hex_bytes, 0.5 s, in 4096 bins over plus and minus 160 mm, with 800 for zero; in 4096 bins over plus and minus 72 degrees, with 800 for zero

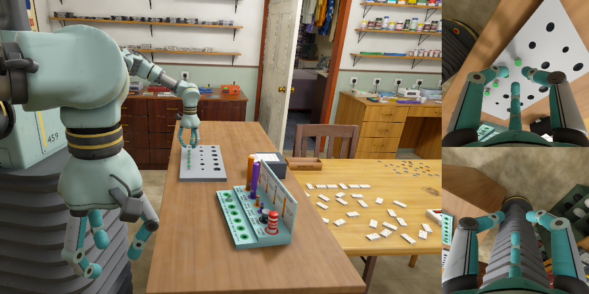R -136 290 323, 1 100 0, -99 1 -16, 43, tips 0 -29 147, 26 15 147, -25 15 146. L -120 521 1307, 1 100 0, 22 0 98, 27, tips 0 21 146, 19 -11 146, -19 -10 146. Base. Camera 592, 2 37 93, 100 -4 0

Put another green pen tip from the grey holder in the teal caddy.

800800800800800800B2A80080080080080080080080080083C853875800800800D05800800800800800800800800800800800800
